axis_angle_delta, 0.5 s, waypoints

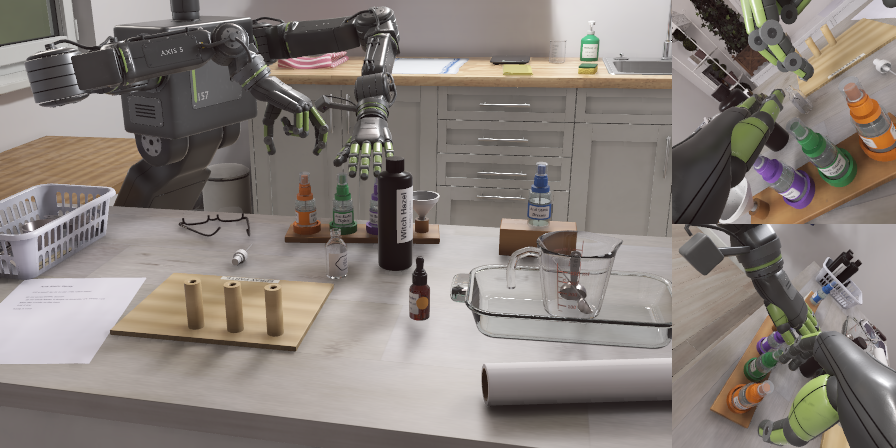R 454 -176 174, 3 1 -100, 87 49 3, 70, tips 15 4 124, 24 90 125, 6 89 125, -10 40 66, -21 39 59. L 557 -103 93, 15 -25 -96, -47 84 -29, 29, tips 56 -104 74, 27 -143 97, 5 -153 102, -17 -145 97, -40 -122 85. Base. Camera 1344 -1300 512, -55 77 -32, 82 57 -3

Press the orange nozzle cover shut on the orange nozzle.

right position: -4.1 -0.9 4.5; rotation: -0.11 0.29 0.95 5.1; thumb: 0.0 0.0 0.0; index: 0.0 0.1 0.0; middle: 0.0 0.0 0.0; ring: 0.0 0.0 0.0; little: 0.0 0.0 0.0
left position: -8.0 -5.2 -0.5; rotation: 0.85 0.53 -0.01 7.2; gripper: 2.9; thumb: 0.1 0.0 0.0; middle: 0.0 0.0 0.0; ring: 0.0 0.0 0.1
base: 0.0 0.0 0.0
